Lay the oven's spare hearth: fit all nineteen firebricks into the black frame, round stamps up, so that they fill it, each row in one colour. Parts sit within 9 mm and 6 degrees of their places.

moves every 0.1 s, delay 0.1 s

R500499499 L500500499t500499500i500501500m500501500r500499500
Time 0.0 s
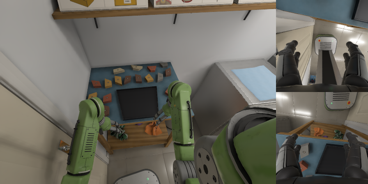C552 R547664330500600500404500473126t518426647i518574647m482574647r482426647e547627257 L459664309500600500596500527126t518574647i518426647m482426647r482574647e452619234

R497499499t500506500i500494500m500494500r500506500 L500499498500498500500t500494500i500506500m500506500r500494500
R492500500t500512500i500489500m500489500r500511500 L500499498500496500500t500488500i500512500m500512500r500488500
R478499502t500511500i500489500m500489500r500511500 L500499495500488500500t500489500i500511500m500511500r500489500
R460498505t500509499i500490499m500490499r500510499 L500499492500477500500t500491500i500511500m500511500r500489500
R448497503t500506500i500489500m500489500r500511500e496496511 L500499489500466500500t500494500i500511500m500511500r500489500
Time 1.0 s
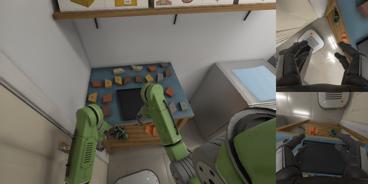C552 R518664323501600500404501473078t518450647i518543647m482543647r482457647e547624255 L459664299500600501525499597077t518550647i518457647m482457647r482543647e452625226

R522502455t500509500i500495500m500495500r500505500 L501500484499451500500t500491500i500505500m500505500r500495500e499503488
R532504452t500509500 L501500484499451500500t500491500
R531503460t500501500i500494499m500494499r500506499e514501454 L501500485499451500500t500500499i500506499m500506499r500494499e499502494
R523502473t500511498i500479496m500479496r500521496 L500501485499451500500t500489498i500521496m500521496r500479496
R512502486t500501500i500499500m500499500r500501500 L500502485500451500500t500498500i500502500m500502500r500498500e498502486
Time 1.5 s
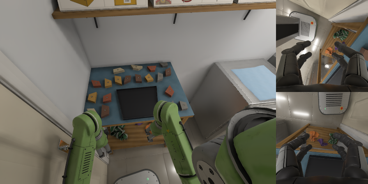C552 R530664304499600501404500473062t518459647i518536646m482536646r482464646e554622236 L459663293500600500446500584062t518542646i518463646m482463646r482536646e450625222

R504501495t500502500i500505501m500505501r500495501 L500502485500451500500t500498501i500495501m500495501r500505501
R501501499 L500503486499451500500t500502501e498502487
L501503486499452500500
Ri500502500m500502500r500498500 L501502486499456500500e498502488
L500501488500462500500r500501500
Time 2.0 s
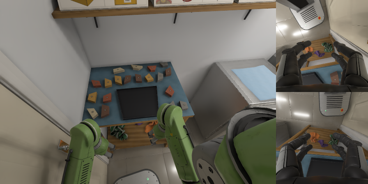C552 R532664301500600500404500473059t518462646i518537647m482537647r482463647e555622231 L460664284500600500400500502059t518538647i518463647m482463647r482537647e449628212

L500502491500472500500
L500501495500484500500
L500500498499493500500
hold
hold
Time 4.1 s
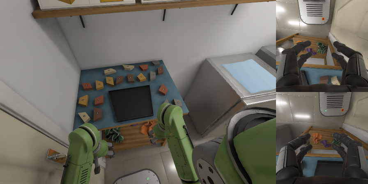C552 R532664302500600500404500473060t518462646i518538647m482538647r482462647e555624232 L460664282500600500404500473059t518538647i518463647m482463647r482537647e449628211

B524488433
B526487427
B527487423
B527486421
B528485419
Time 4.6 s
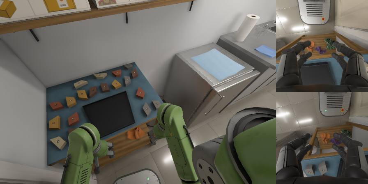C552 R532664302500600500404500473060t518462646i518538647m482538647r482462647e555624232 L460664281500600500404500473059t518538647i518463647m482463647r482537647e449628210

B528485420
L502499500 B527486422
B525487426
B524488432
B521490439
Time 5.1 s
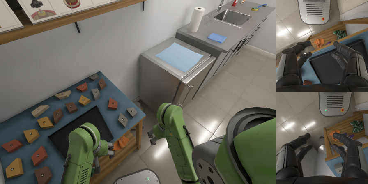C552 R532664301500600500404500473060t518462646i518538647m482538647r482462647e555624231 L460664281500600499404500473059t518538647i518463647m482463647r482537647e449628210

B519491447
B516492455
B512494465
B508496476
B504498488
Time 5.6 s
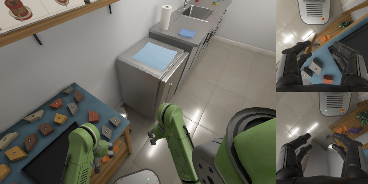C552 R532664301500600500404500473060t518462646i518538647m482538647r482462647e554624231 L460664281500600499404500473059t518538647i518463647m482463647r482537647e449628210

hold
hold
hold
hold
hold
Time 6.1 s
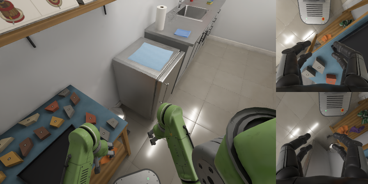C552 R532664302500600500404500473060t518462646i518538647m482538647r482462647e555624232 L460664282500600500404500473059t518538647i518463647m482463647r482537647e449628211

hold
L498500503t500499500i500501500m500501500r500499500
L494499506t500492499i500510499m500510499r500490499
L485498514500500499500t500498500i500502500m500502500r500498500
L475498524t500495499i500507499m500507499r500493499
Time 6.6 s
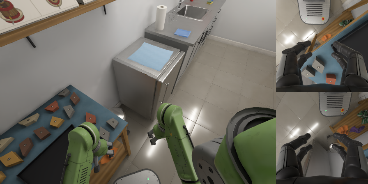C552 R532664302500600500404500473060t518462646i518538647m482538647r482462647e554624232 L458664283500600500404500473055t518536647i518465647m482465647r482535647e449628211

Re500501500 L465498533501500499500t500500501i500499500m500499500r500501500e508494529
L458498537501500499500t500499500
L454497538501500499500t500501500
L452497537501500499500
L450497534502500499500
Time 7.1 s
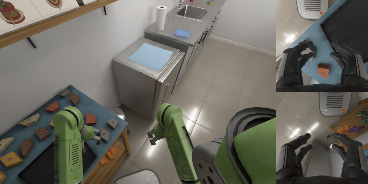C552 R532665302500600500404500473060t518462646i518538647m482538647r482462647e554625232 L440664299503600499404503473049t518533647i518467646m482467646r482533646e452626228

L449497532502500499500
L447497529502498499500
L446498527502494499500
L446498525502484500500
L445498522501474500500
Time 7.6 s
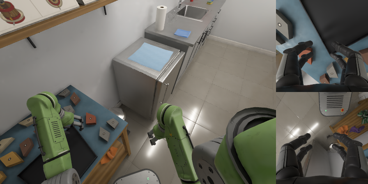C552 R532665301500600500404500473060t518462646i518538647m482538647r482462647e554625232 L413663316507600501405507470050t518533646i518467646m482467646r482533646e441623250

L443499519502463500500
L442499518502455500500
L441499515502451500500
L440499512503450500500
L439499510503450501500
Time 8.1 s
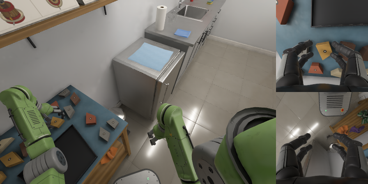C552 R532665301500600500404500473060t518462646i518538647m482538647r482462647e555625231 L382663327507600507446509416050t518533646i518467646m482467646r482533646e424623265

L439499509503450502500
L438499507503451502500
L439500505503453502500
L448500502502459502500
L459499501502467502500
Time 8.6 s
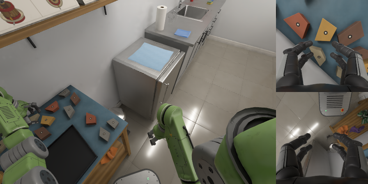C552 R532665301500600500404500473060t518462646i518538647m482538647r482462647e555625231 L348663332497599512531512406050t518533646i518467646m482467646r482533646e406616272

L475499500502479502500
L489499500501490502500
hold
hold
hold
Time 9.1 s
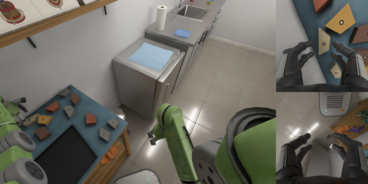C552 R532665301500600500404500473060t518462646i518538647m482538647r482462647e555625231 L336664332492599511561514422050t518533646i518467646m482467646r482533646e399609275

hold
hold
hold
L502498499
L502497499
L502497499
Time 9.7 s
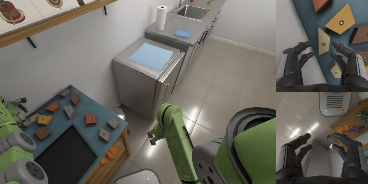C552 R532665301500600500404500473060t518462646i518538647m482538647r482462647e555625231 L336664332491599511561514422050t518533646i518467646m482467646r482533646e399609275

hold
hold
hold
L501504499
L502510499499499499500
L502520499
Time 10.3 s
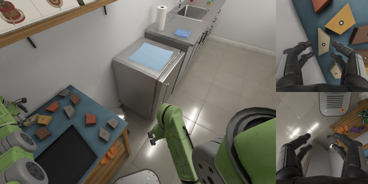C552 R532665301500600500404500473060t518462646i518538647m482538647r482462647e555625231 L336665332492599511561514422050t518533646i518467646m482467646r482533646e399610274

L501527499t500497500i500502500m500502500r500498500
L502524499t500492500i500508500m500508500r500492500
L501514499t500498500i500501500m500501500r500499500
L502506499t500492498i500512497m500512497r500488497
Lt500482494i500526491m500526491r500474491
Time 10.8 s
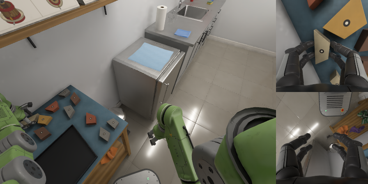C552 R532665301500600500404500473060t518462646i518538647m482538647r482462647e555625231 L336676332492599510561513422042t518529646i518471646m482471646r482529646e399610275

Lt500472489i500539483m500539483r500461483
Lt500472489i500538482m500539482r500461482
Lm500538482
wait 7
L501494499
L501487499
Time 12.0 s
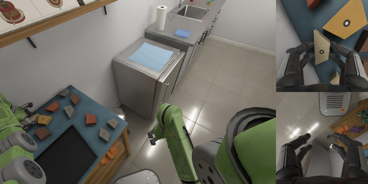C552 R532665301500600500404500473060t518462646i518538647m482538647r482462647e555625231 L336676332492599510561513422034t518525646i518476645m482476645r482525645e399611275

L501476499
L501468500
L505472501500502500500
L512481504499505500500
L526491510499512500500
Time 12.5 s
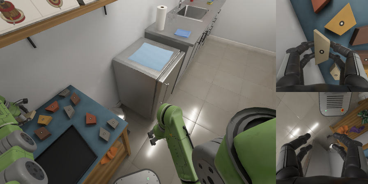C552 R532665301500600500404500473060t518462646i518538647m482538647r482462647e555625231 L337665332492599511561513422034t518525646i518476645m482476645r482525645e400610275

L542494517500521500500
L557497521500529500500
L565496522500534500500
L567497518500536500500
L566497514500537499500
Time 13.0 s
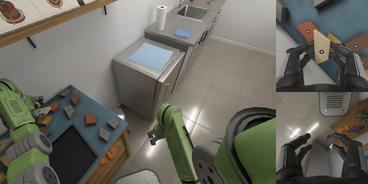C552 R532665301500600500404500473060t518462646i518538647m482538647r482462647e555625231 L360662341496599512523513404034t518525646i518476645m482476645r482525645e412617276

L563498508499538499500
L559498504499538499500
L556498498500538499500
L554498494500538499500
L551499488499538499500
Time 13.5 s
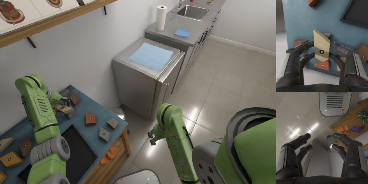C552 R532665301500600500404500473060t518462646i518538647m482538647r482462647e555625231 L392662345505599512457513411034t518525646i518476645m482476645r482525645e426623273

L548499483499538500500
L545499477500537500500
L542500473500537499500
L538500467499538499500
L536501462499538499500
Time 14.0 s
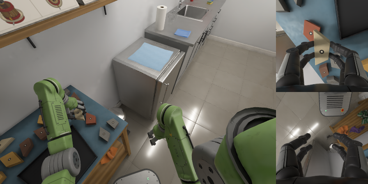C552 R532665301500600500404500473060t518462646i518538647m482538647r482462647e555625231 L417661335511599506410512459034t518525646i518476645m482476645r482525645e438625263

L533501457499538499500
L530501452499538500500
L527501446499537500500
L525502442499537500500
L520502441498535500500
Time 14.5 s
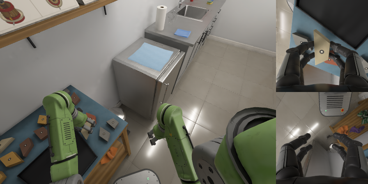C552 R532665301500600500404500473060t518462646i518538647m482538647r482462647e555625231 L434662311512599498404512527034t518525646i518476645m482476645r482525645e448622241

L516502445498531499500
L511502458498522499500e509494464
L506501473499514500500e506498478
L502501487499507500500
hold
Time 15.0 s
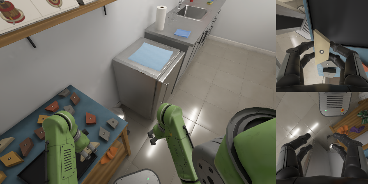C552 R532664302500600500404500473060t518462646i518538647m482538647r482462647e554624232 L442662286509599492428511569034t518525646i518476645m482476645r482525645e454618219

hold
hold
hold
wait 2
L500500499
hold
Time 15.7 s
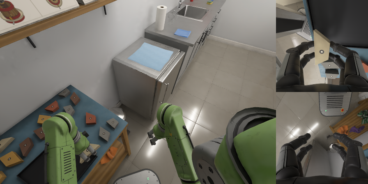C552 R532664302500600500404500473060t518462646i518538647m482538647r482462647e554624232 L442663286509599491429512569034t518525646i518476645m482476645r482525645e454618219

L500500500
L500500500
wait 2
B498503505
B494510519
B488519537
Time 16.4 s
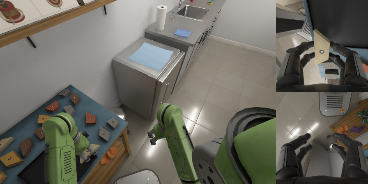C552 R532664301500600500404500473060t518462646i518538647m482538647r482462647e554624231 L441663286509599491429512569034t518525646i518476645m482476645r482525645e454618218

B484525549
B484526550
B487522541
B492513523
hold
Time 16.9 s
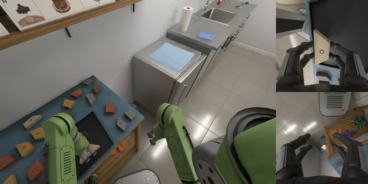C551 R533664302501600500404501473060t518462646i518538647m482538647r482462647e556624233 L442663286510599492429513569034t518525646i518476645m482476645r482525645e456618220

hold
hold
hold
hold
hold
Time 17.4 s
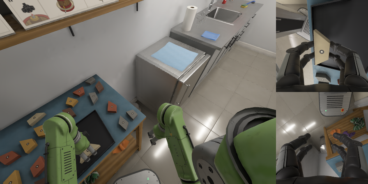C552 R531665301500600499404499473060t518462646i518538647m482538647r482462647e553624230 L441663285509599491429512569034t518525646i518476645m482476645r482525645e453618217

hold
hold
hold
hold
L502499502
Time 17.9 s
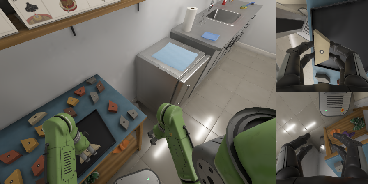C552 R532664302500600500404500473060t518462646i518538647m482538647r482462647e555624232 L442663286509599491429512569034t518525646i518476645m482476645r482525645e455618219

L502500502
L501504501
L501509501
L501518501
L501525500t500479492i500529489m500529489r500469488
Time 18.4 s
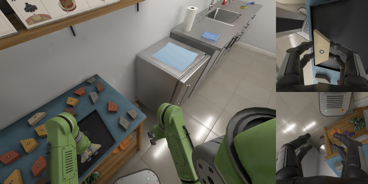C552 R532664302500600500404500473060t518462646i518538647m482538647r482462647e555624232 L442665287509599491429513569034t518525646i518476645m482476645r482525645e454620219

L500522499t500493498i500510497m500510497r500489497
L500513500t500501500i500500501m500500501r500501500
L500506500t500501500i500499500m500499500
Lt500501500i500499500m500499500r500501500
L500499499t500502500i500499499m500499499r500501500
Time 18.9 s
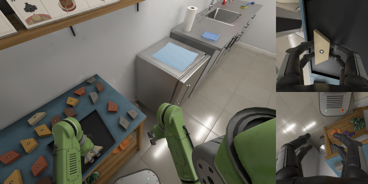C552 R532664302500600500404500473060t518462646i518538647m482538647r482462647e554624232 L442674287509599491429513569038t518527646i518473646m482473646r482527646e454626219

L500499499501501501500r500501500
L500497499503501503500r500501500
L501495499504500504500
L503496497503500503500
L504498495501500502500i500499500m500499500
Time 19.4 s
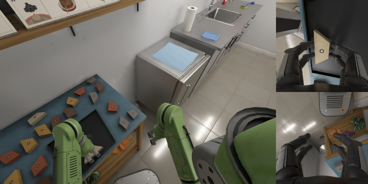C552 R532664302500600500404500473060t518462646i518538647m482538647r482462647e554624232 L443673287505600496429507570041t518529646i518472645m482472645r482529646e454626215

L506499494
L508500493
L508500492
L506500493
L504500496
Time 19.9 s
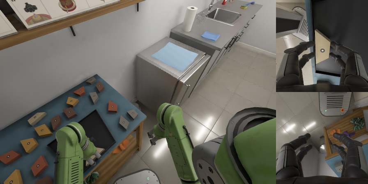C552 R532664302500600500404500473060t518462646i518538647m482538647r482462647e554624232 L446673284503600496429505570042t518530646i518472645m482472645r482529646e454626212

hold
hold
hold
L499494501
L498487502t500502500i500497501m500497501r500502500
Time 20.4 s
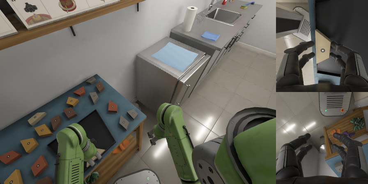C552 R532664302500600500404500473060t518462646i518538647m482538647r482462647e555624232 L447673283504600496429506570042t518530646i518472645m482472645r482530646e454626211

L499479502501500501500t500503500i500496501m500496501r500503500
L499476503502500502500r500503501
L496482510503500503500
L491492520503499503500t500501501i500498501m500498501
L483497535502498502500
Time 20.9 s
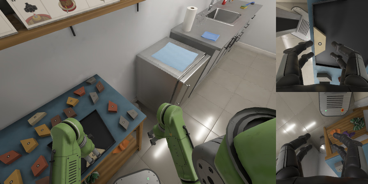C552 R532664302500600500404500473060t518462646i518538647m482538647r482462647e554624232 L445663287501600499428501570049t518533646i518468646m482468646r482533647e454622213

L476498548502498502500m500499500
L470498553502497502500
L466497553502497502500e488497552
L463497549502497502500e486495549
L461497544503497502500
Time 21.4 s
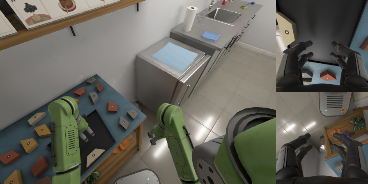C552 R532665301500600500404500473060t518462646i518538647m482538647r482462647e554625231 L428662314497600501425497566051t518533647i518466647m482467646r482533647e448622242

L458498539503496502500
L456498535503496502500
L453499531503497502500
L451499527503497503500
L449499522502497503500
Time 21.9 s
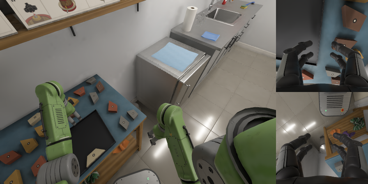C552 R532664301500600500404500473060t518462646i518538647m482538647r482462647e555625231 L407662331495600503421494561051t518533647i518466647m482467646r482533647e440620259

L447500517502497502500
L443500513503497503500
L441500509503496503500
L439501504503496503500
L437501500502497503500
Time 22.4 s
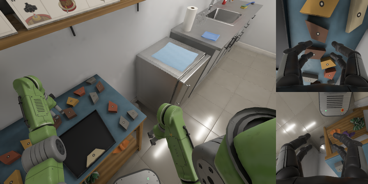C552 R532664301500600500404500473060t518462646i518538647m482538647r482462647e555624231 L377662340492600505418490556051t518533647i518466647m482467646r482533647e425615272

L436501495502497503500
L438501492502497503500
L450502491502497502500
L464500492502498502500
L481500495
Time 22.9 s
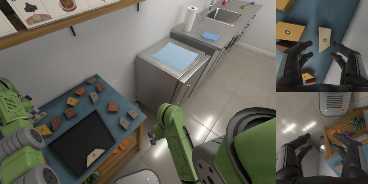C552 R532664301500600500404500473060t518462646i518538647m482538647r482462647e555624231 L347663337489599507415487552051t518533647i518466647m482467646r482533647e408606277

L494499498
hold
hold
hold
hold
hold
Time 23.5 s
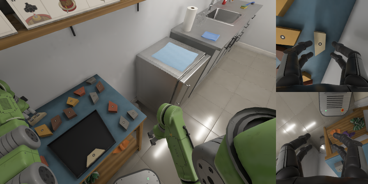C552 R532664301500600500404500473060t518462646i518538647m482538647r482462647e555624231 L343663337488599508415485551051t518533647i518466647m482467646r482533647e405605277

hold
L501498499
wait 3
L502504499
L503510498
L503520498
